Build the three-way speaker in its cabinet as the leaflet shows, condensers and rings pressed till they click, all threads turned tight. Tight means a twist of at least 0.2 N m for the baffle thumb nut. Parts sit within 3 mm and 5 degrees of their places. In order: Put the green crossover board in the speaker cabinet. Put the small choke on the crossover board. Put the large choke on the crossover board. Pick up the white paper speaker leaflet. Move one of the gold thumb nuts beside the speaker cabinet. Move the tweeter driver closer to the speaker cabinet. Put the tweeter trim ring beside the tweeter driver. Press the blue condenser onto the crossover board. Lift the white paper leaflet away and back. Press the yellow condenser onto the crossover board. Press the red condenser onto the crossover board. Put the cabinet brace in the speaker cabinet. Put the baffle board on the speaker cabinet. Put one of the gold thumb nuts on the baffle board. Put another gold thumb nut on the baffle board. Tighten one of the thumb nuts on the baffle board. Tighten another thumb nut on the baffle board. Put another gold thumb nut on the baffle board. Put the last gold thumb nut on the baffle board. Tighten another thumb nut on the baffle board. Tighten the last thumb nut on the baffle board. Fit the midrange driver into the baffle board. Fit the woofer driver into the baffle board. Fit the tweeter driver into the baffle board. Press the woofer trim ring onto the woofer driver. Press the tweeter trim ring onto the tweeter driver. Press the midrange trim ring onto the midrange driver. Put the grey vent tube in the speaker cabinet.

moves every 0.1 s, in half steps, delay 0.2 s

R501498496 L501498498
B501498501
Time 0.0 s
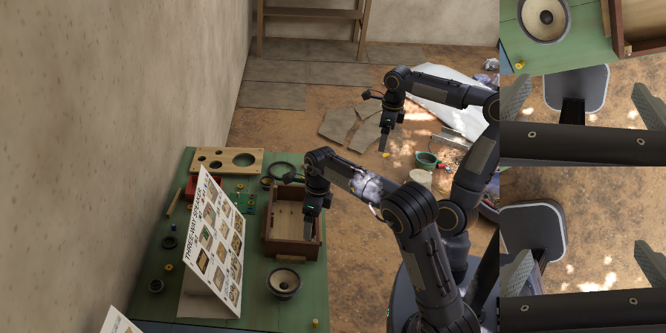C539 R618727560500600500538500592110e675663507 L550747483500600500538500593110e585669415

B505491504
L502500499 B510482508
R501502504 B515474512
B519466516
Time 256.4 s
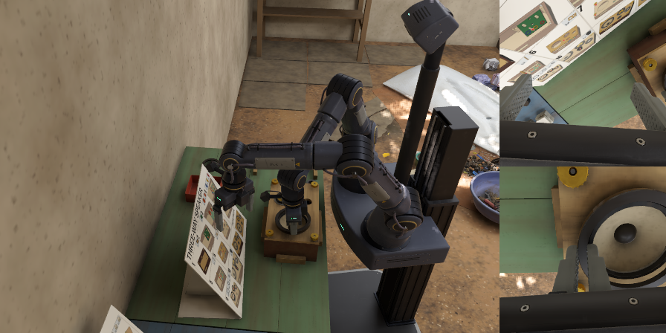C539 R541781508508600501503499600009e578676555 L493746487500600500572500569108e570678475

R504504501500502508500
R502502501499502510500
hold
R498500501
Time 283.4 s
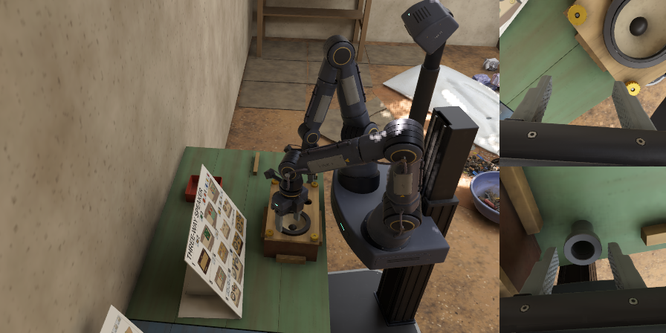C539 R568799590514599497523500597054e578665601 L534762498500600500578500563066e598666472

hold
hold
R502498501499500502460
R502498501499500502460
R502498501500500500460
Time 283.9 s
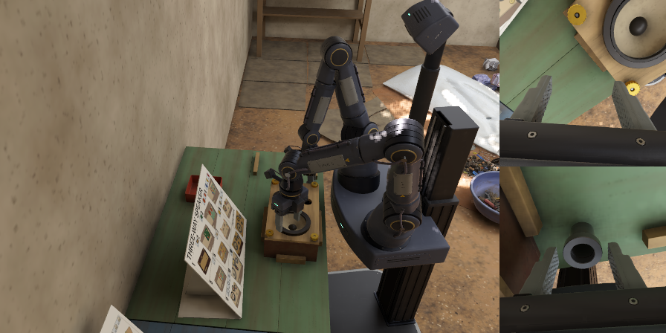C539 R568799590514599497523500597054e577665601 L534762498500600500578500563066e598666472

hold
R500500500500500500460
hold
R502484501
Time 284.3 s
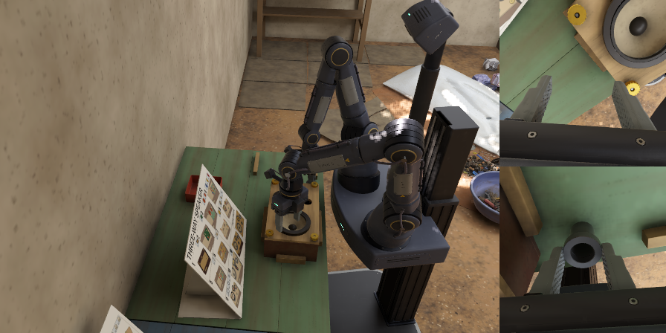C539 R568799590513599497523500597040e578665601 L534762498500600500578500563066e597666472

R502456501
R501428498
R501410496500498500500
R498406485
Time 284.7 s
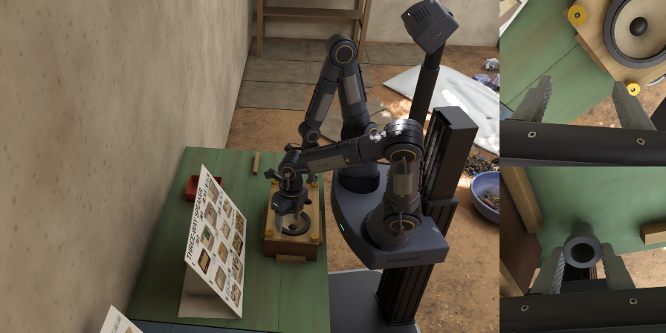C539 R567793590513599496523501597040e591662609 L534762498500600500578500563066e598666472

R494410467501496498500
R488426445
R482448422500496500500
R480468407500494500500
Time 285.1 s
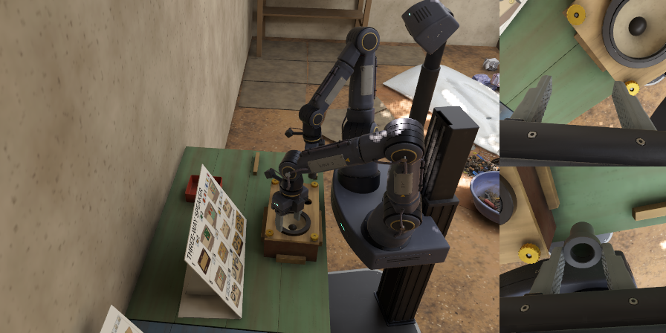C539 R566773585513599497521501598040e605664624 L534762498500600500578500563066e597666472

R480484401500494500500
R478492399498494499500
R477498402498494499500e467492402
R482512416
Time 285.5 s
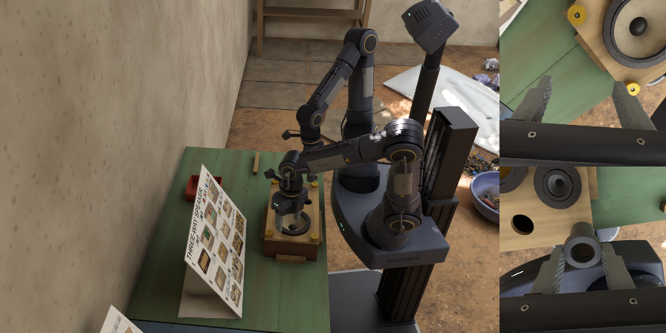C539 R561767566514599498517500599040e597661607 L534762498500600500578500563066e597666472

R488530445498498499500
R495530472498498499500
R499516489
hold
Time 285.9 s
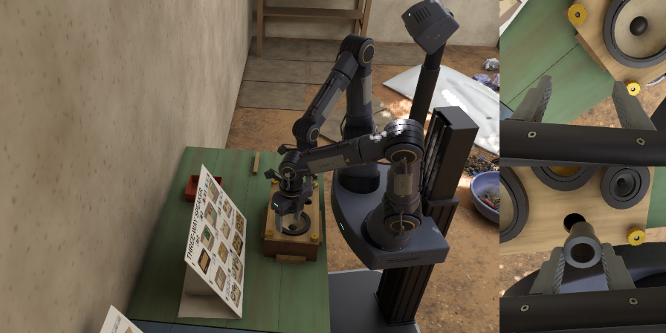C539 R558771550515599498514500599040e591661592 L534762498500600500578500563066e598666472

hold
R498506501497500487500
R494514500497500472500
R496516501496500476500
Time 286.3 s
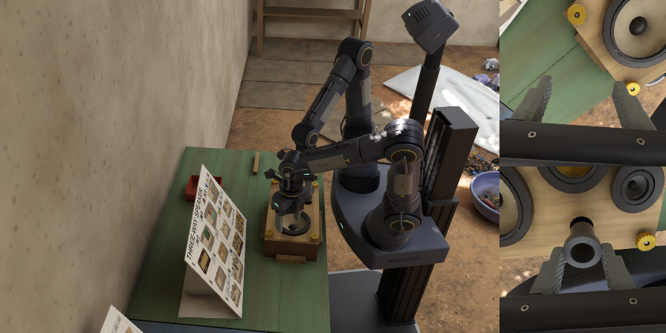C539 R558772550515599498514500599040e589661590 L534762498500600500578500563066e598666472

R499512502
R499504502499500498500
R496502501500500500500
R498502501502500509500
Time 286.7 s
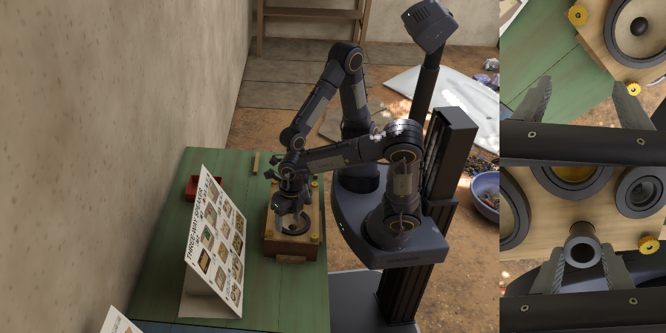C539 R556775550529596495514500599040e582664587 L534762498500600500578500563066e598666472

R504504501502500517500
R508504500502500521500
R510504501503500519500
R508502500503500513500
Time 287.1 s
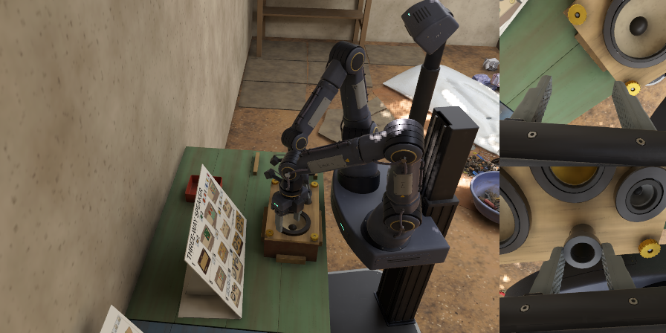C539 R556776550521598496514501599040e586662588 L534762498500600500578500563066e598666472

hold
hold
hold
R504504501
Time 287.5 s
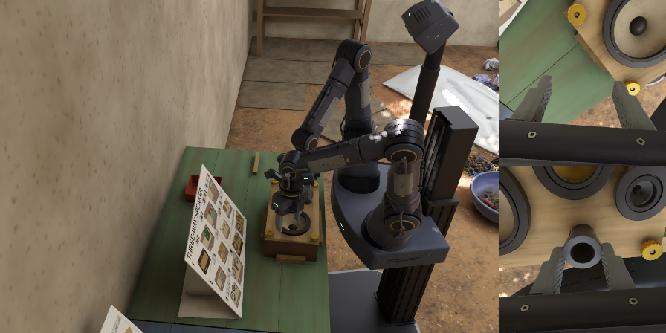C539 R557777550513599498514500599040e589662588 L534762498500600500578500563066e597666472

R504508501
R504516501
R504522501
R502524501
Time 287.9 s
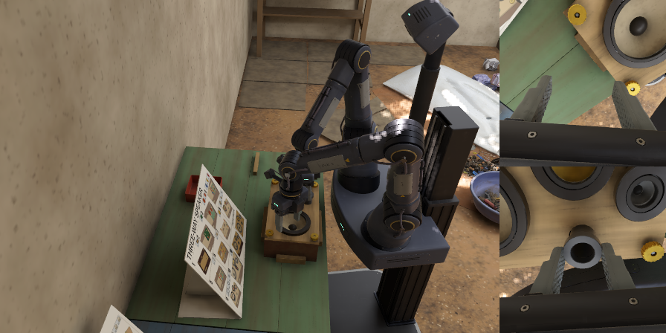C539 R558779550513599498514500599040e588662586 L534762498500600500578500563066e597666472

R502524501
R502520501
R502514501
hold
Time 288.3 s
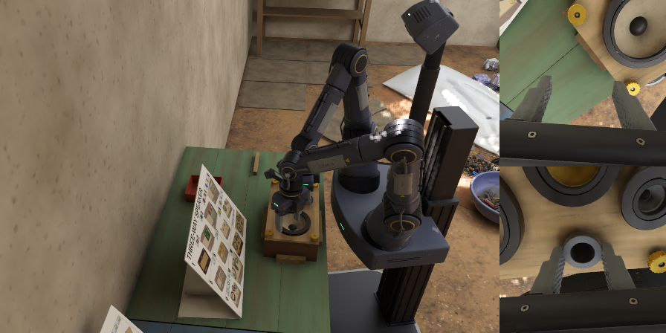C539 R558784549514599498514500599040e585663583 L534762498500600500578500563066e598666472

hold
R501504502500500500510
hold
hold
hold
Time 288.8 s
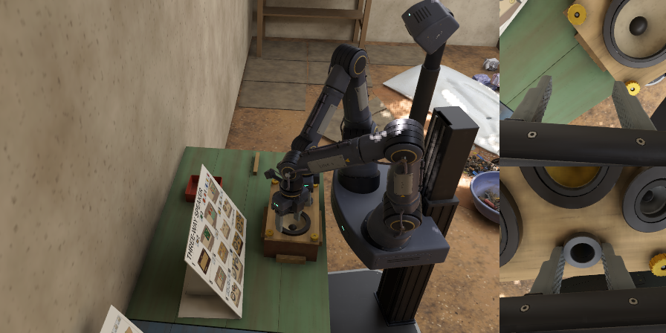C539 R558785549513599498514500599042e584664582 L534762498500600500578500563066e597666472

R502494501
R502472501
R502444501
R502422501
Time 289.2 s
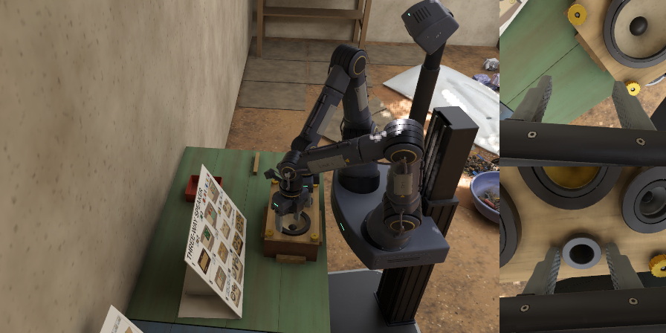C539 R558783549514599498514500599050e586663584 L534762498500600500578500563066e598666472

R502408501499498502500
R502406501502496509500
R502408499503496518500
R508424494503496518500
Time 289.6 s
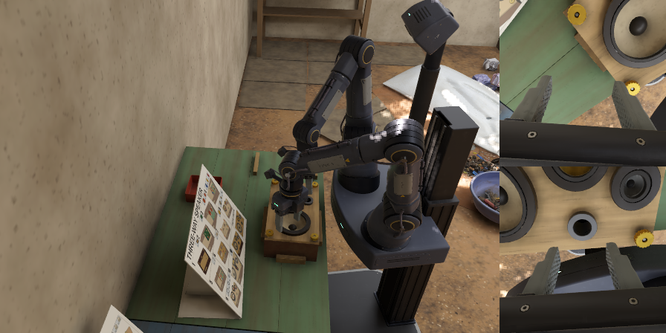C539 R558764549510599498512501599050e595660597 L534762498500600500578500563066e597666472

R513442489502496515500
R510468492
hold
hold
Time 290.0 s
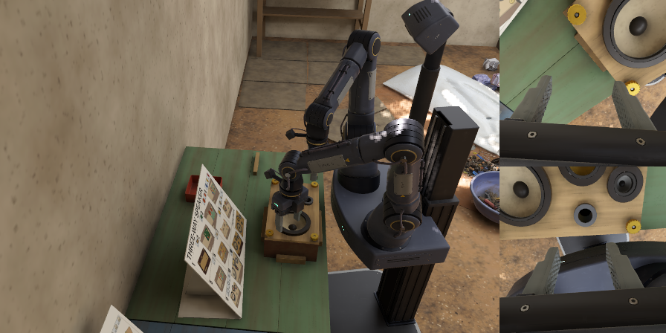C539 R559751548500600499510501599050e601660606 L534762498500600500578500563066e597666472

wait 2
R504500501
R504500499
R504500499
hold
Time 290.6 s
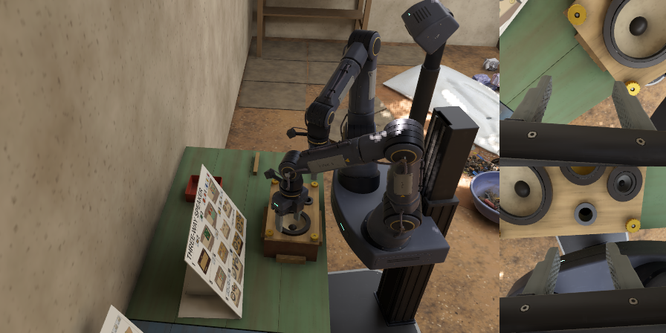C539 R559752548500600500510500599050e601660606 L534762498500600500578500563066e597666472

hold
hold
hold
hold
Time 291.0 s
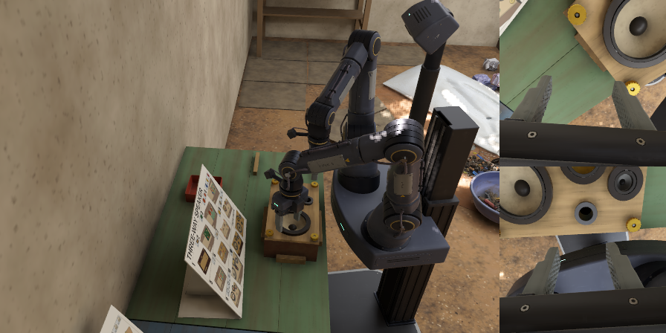C539 R560752548500600500510500600050e601660606 L534762498500600500578500563066e597666472

hold
hold
hold
hold
